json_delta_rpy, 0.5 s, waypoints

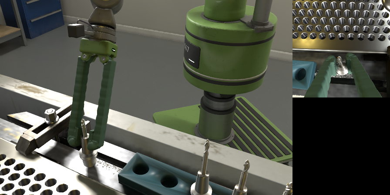R 660 464 1032, 30 44 -84, 82 -57 0, 23. Camera 657 963 1450, -23 -81 -55, -96 28 -2

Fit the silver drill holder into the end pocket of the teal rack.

{"arm": {"position": {"x": -53.6, "y": 35.4, "z": 39.4}, "rotation": {"roll": -0.1, "pitch": -0.2, "yaw": 5.6}, "grip": 0.14}}
